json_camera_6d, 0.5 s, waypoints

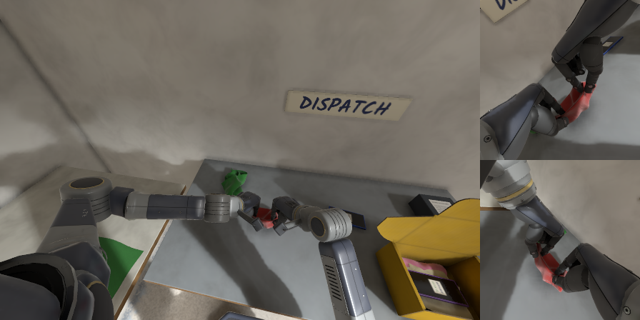R 120 207 606, -18 69 70, -27 -72 63, 0, tips 15 38 125, 16 53 126, 6 45 62, -10 43 56, -22 42 51. L 51 204 639, 16 72 68, -56 63 -53, 0, tips 17 -33 125, 17 -50 125, 7 -45 63, -10 -42 56, -22 -42 51. Base. Head 10 42. Camera 685, 0 -74 -67
{"right": {"position": [0.120, 0.207, 0.606], "rotation": [-0.944, 0.077, -0.320, -0.273, -0.724, 0.634], "gripper": 0.000, "thumb": [0.015, 0.038, 0.125], "index": [0.016, 0.053, 0.126], "middle": [0.006, 0.045, 0.062], "ring": [-0.010, 0.043, 0.056], "little": [-0.022, 0.042, 0.051]}, "left": {"position": [0.051, 0.204, 0.639], "rotation": [0.810, 0.295, -0.506, -0.564, 0.630, -0.535], "gripper": 0.000, "thumb": [0.017, -0.033, 0.125], "index": [0.017, -0.050, 0.125], "middle": [0.007, -0.045, 0.063], "ring": [-0.010, -0.042, 0.056], "little": [-0.022, -0.042, 0.051]}, "base": [0.000, 0.000, 0.000], "head": [0.175, 0.735]}

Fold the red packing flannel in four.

{"right": {"position": [0.111, 0.277, 0.599], "rotation": [-0.942, 0.042, -0.332, -0.272, -0.675, 0.686], "gripper": 0.000, "thumb": [0.016, 0.051, 0.121], "index": [0.019, 0.039, 0.121], "middle": [0.006, 0.045, 0.063], "ring": [-0.011, 0.043, 0.055], "little": [-0.021, 0.041, 0.052]}, "left": {"position": [0.042, 0.264, 0.631], "rotation": [0.813, 0.269, -0.517, -0.565, 0.582, -0.585], "gripper": 0.000, "thumb": [0.016, -0.044, 0.121], "index": [0.019, -0.040, 0.121], "middle": [0.007, -0.044, 0.063], "ring": [-0.010, -0.043, 0.056], "little": [-0.021, -0.042, 0.051]}, "base": [0.000, 0.000, 0.000], "head": [0.175, 0.735]}
